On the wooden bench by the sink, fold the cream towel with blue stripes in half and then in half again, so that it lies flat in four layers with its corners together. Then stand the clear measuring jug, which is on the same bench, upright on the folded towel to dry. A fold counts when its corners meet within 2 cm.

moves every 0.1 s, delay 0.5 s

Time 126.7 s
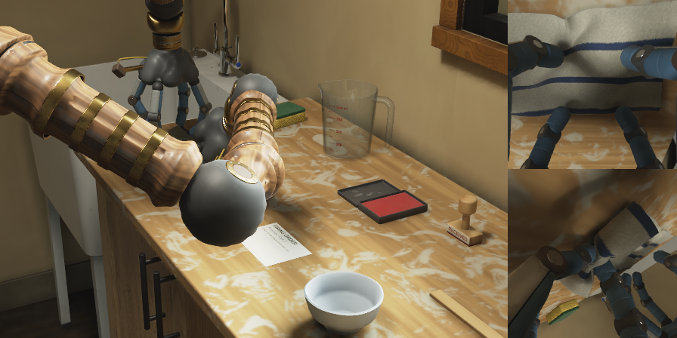C524 R481676638469574560465433566000t500493680i616500677m501512681r384500677e493621492 L457671682500600500405500530084t500552679i552500679m500448679r447500679e447545594

L485514521e509512524
L491516511e506513513
L496514503
L498510500
L499506500
L499502500
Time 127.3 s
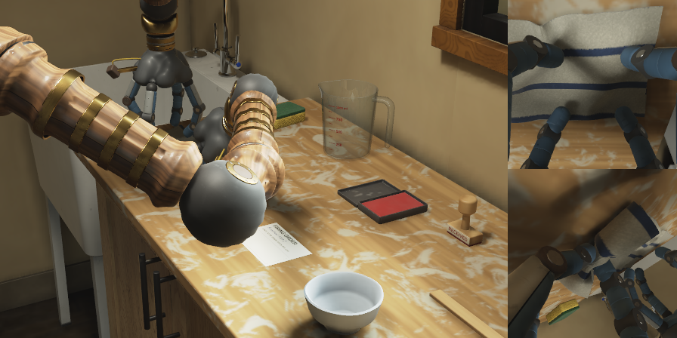C524 R481676638469574560465433566000t500493680i616500677m501512681r384500677e493621492 L452674688500600500405500530084t500552679i552500679m500448679r447500679e449547599

hold
hold
hold
hold
L499503501
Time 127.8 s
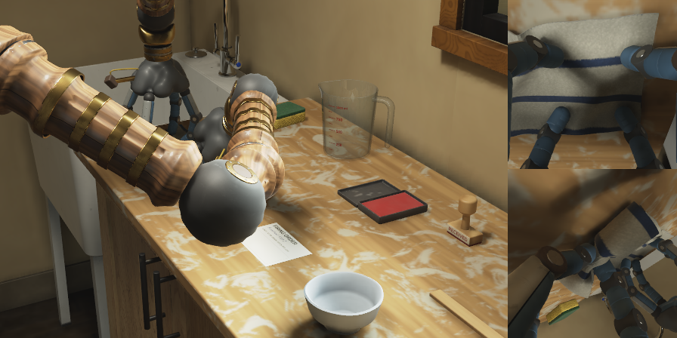C524 R481676638469574560465433566000t500493680i616500677m501512681r384500677e492621492 L451680689500600500405500530084t500552679i552500679m500448679r448500679e451551603

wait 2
R500500499
R502500496
R502500495
R502501496
R502501496
R502500496
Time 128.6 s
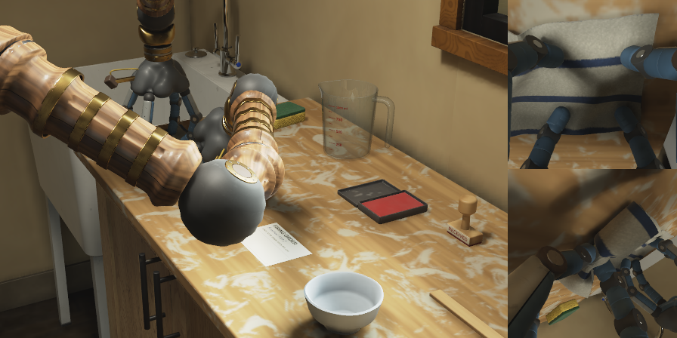C524 R481676638469574560465433566000t500493680i616500677m501512681r384500677e492621492 L451680689500600500405500530084t500552678i552500679m500448679r448500679e451551603

R502500496
R502500496
hold
hold
hold
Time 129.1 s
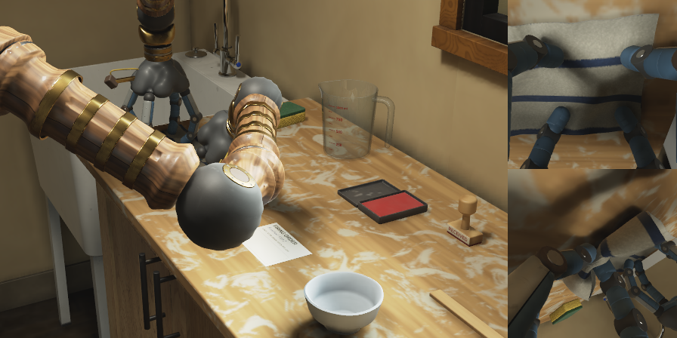C524 R483677635469574560465433566000t500493680i616500677m501512681r384500677e492621490 L451680689500600500405500530084t500552678i552500679m500448679r448500679e451551603

hold
hold
R498500502
hold
hold
hold
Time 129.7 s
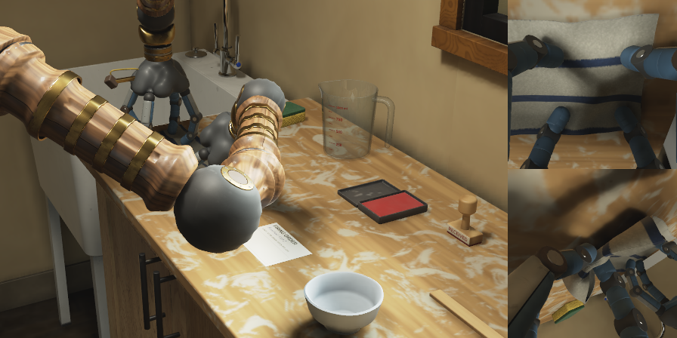C524 R484677634469574560465433566000t500493680i616500677m501512681r384500677e491621489 L451680689500600500405500530084t500552678i552500679m500448679r448500679e451551603

hold
hold
R500497499
R501495497
hold
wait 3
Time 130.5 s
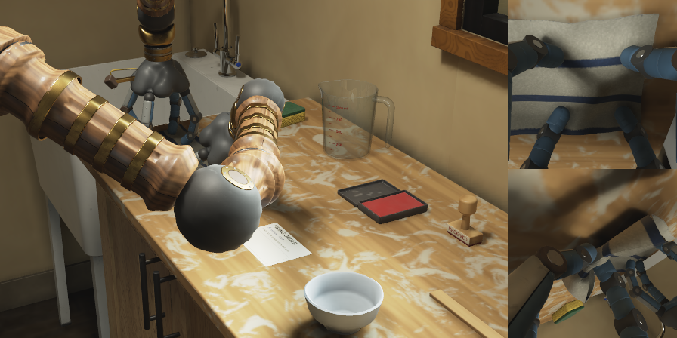C524 R484677634469574560465433566000t500493680i616500677m501512681r384500677e491621489 L451680689500600500405500530084t500552678i552500679m500448679r448500679e451551603

R499498500t500515490i503500499m499476484r497500499
R499497499t500502495i513500493m499490491r486500492
R500497498t500489498i525500485m499506496r476500486
R500497498t500483501m499512499r478500486
R500497499t500483501i515500490m499514501r484500489
R500496498t500491501i510500492m500510502r490500492
R502491493t500498500m500504501
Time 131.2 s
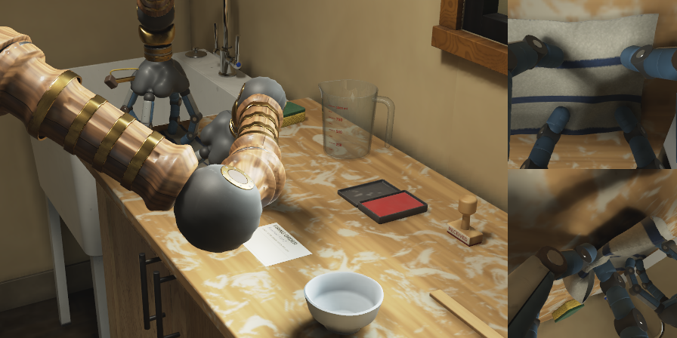C524 R485676633469574560465433566000t500493680i616500677m501512681r384500677e491621488 L451680689500600500405500530084t500552678i553500679m500448679r448500679e451551603

R504484488499500500500t500501500e503489491
R505479486496500499500e508481493
R504478487493500497500m500499500e513473498
R503480490489500495500
R501483494485499494500
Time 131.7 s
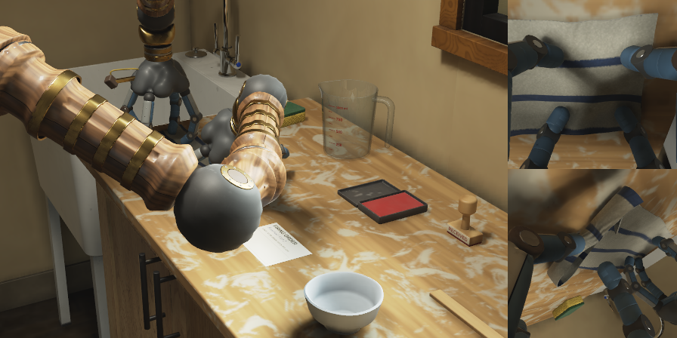C524 R485674632469574560465433566029t500475679i642500661m500524679r357500660e491620487 L451680689500600500405500530084t500552678i552500679m500448679r448500679e451551603

R500484496483499493500
R499484497483500493500
R499484497483500493500e520456531
R499485497485499493500t500501500
R499490498490499495500
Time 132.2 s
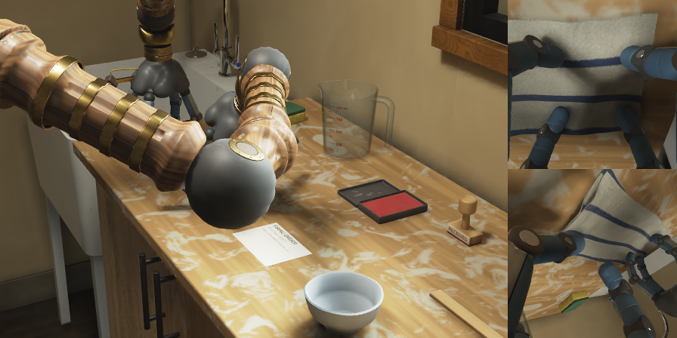C524 R489665625473581552463441572029t500476679i646500658m500524679r355500659e497608485 L451680689500600500405500530084t500552678i552500679m500448679r448500679e451552603

hold
hold
hold
R496499508499500500500t500499500m500501500 L498492501
R491498516498500499500 L497481504e499489503
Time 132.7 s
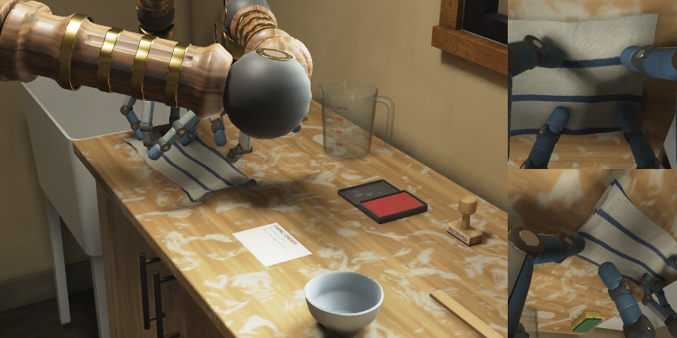C524 R490657622486596526456471585028t500476679i646500658m500524679r355500659e507585500 L451680689500600500405500530084t500552678i552500679m500448679r448500679e451552603

R487498523497500498500 L493473511499500499500e499480510
R484497529497499498500 L487470518496500498500
R484497527497499498500 L487479518493500497500
R491498515 L494492510
hold
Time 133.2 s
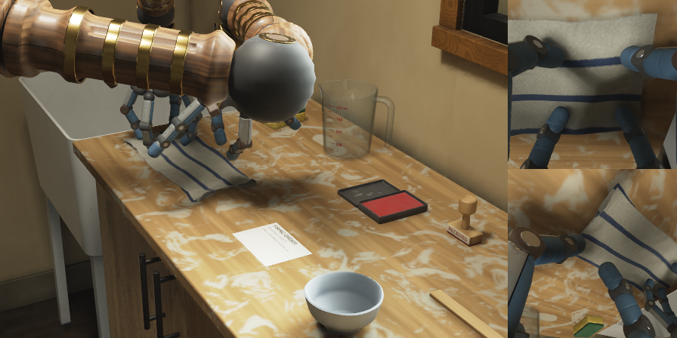C524 R490656621488597522455475586027t500476679i646500658m500524679r355500659e508583504 L451679689500600500405500530084t500552678i552500679m500448679r448500679e450551603

hold
R493499510499500499500 L491495512493500497500
R486499525497499498500 L482493527486500493500
R481499538496499498500 L477494537483500492500e501495581
R479499542495499498500 L477495537483500492500e495499583
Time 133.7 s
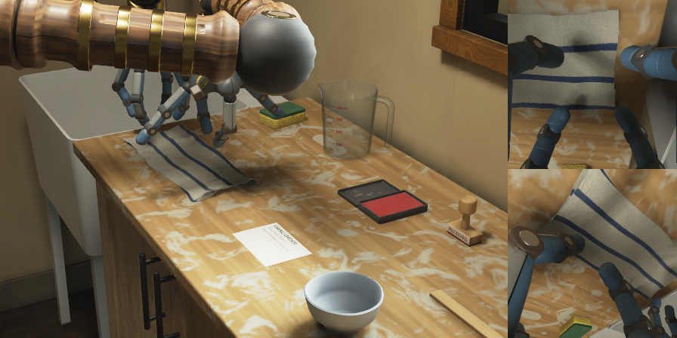C524 R482655634491598517453481586029t500476679i646500658m500524679r355500659e509581520 L447668696503600493405505530084t500552678i552500679m500448679r448500679e450542612

R479499540496499497500 L479493533483500492500e490504580
R480499538496499497500 L480492530483499492500e485509578
R480500537496499498500 L479492529483499492500e481513575
R480500538496499498500 L479493530483500492500e477517571
R480502538497499498500 L480494530483500492500e473519567
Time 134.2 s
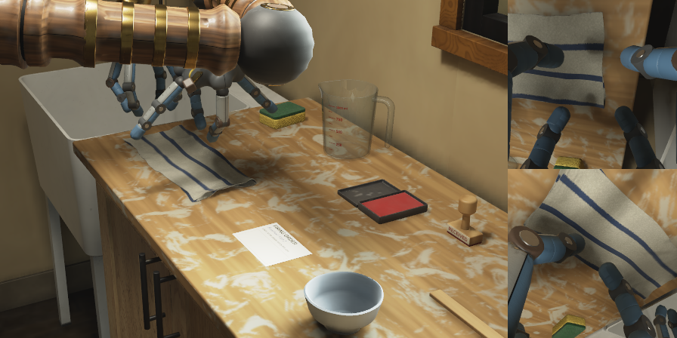C524 R478655642492599513453485587029t500476679i646500658m500524679r355500659e508580533 L441665704511597478406517528084t500552678i552500679m500448679r448500679e450540634

R480504539498500498500 L480494531484500492500e469521564
R481505538499500498500 L480493530484500492500e465523561
R481505537 L481493527485499493500e464525555
R481506536500500499500 L488496515491499495500
R482507535500500499500e472504540 L496498503497500498500
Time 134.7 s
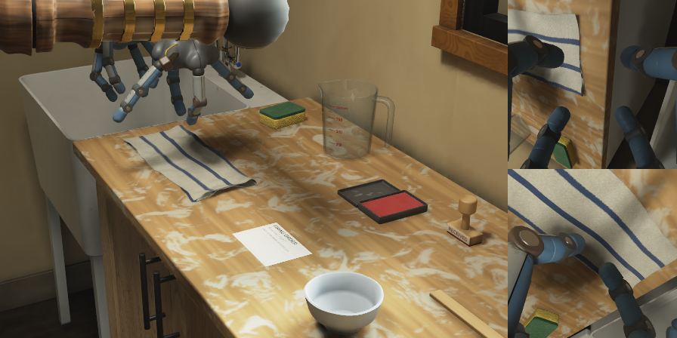C524 R466655664497600504450495587029t500475679i646500658m500524679r355500659e500577562 L430661720526582449410540519084t500552678i552500679m500448679r448500679e439544674

R484506531500499499500e472504536 L501498497
R487505525e476503529
R491503514
hold
hold
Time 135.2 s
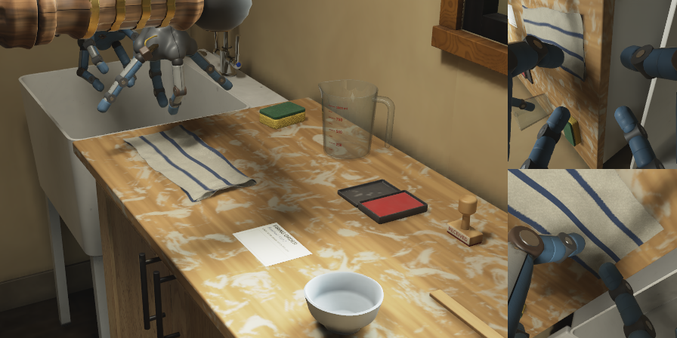C524 R455659686499600500450499587029t500476679i646500658m500524679r355500659e486578585 L420658734536562430417555506084t500552678i552500679m500448679r448500679e421553702

hold
hold
hold
R500499498 L500499498
R500499497 L500499497
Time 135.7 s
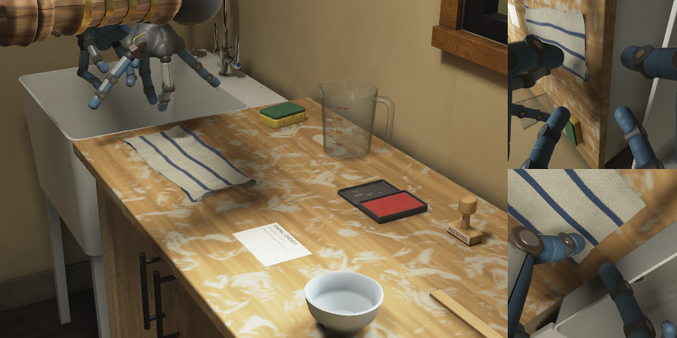C524 R448661697500600500449500586029t500476679i646500658m500524679r355500659e476578596 L420658734536561430417556506084t500552678i552500679m500448679r448500679e421554702

R500499497
hold
hold
hold
R498519501t500499500m500501500
